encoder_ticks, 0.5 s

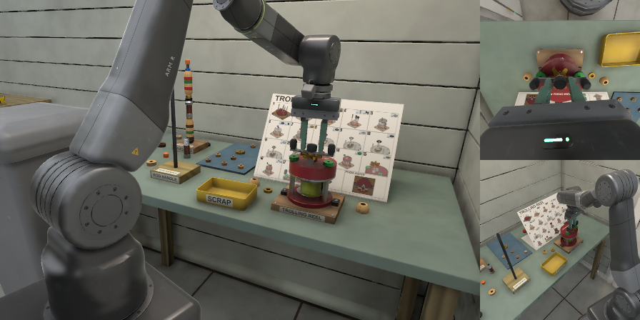R joints -1 37 73 0 70 160, 600 -57 181, 0 0 -100, -36 93 0, 33. Torso joints 362. Base. Camera -113 -454 417, 70 63 -33, 67 -74 2
2038,2470,2883,2047,2841,3866,33,362,0,0,2048

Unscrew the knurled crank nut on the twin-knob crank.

2038,2468,2885,2049,2837,3521,0,362,0,0,2048
